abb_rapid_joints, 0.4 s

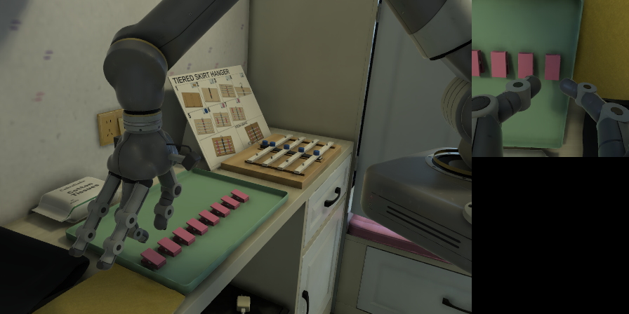R joints -44 35 22 101 -32 56 -59, 327 480 82, 0 -1 -100, -47 88 -1, 22, tips 0 -24 176, 30 124 157, 0 22 179, -30 125 157. Torso joints 755. Base. Camera -228 649 418, 80 -49 -34, -51 -86 2
MoveAbsJ [-44.0,34.8,22.0,101.2,-31.9,56.1,-59.3], vmax, fine, tool0;
g_MoveTo 22.2;
Set_thumb [0.0,-23.8,176.1];
Set_index [30.3,124.4,157.2];
Set_middle [0.0,21.7,178.5];
Set_ring [-30.3,124.6,157.1];
Set_torso [755.1];
Set_base [0.0,0.0,0.0];

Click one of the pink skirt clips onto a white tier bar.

MoveAbsJ [-44.5,36.0,21.8,101.0,-32.0,54.5,-58.2], vmax, fine, tool0;
g_MoveTo 22.5;
Set_thumb [0.0,-24.2,175.9];
Set_index [30.3,124.8,157.4];
Set_middle [0.0,21.9,178.5];
Set_ring [-30.3,124.9,157.2];
